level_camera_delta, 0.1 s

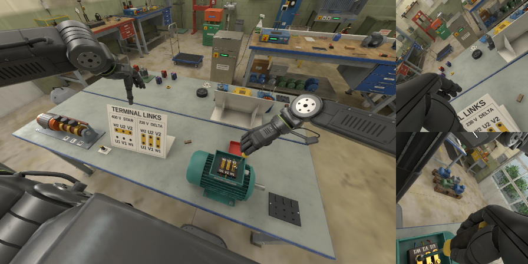R 192 407 254, -12 99 9, -93 -8 -36, 22, tips 12 28 104, 18 61 105, 3 65 104, -10 59 102, -23 60 92. L -220 275 412, 0 100 0, -12 0 -99, 81, tips 13 10 103, 18 -89 104, 3 -90 105, -11 -90 102, -24 -88 86. Base. Camera 803, 0 77 64, 100 0 0

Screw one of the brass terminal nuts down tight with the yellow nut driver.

R503508498500504502485t505526489i499484496m500492498l500501500 L500500500 B500500500
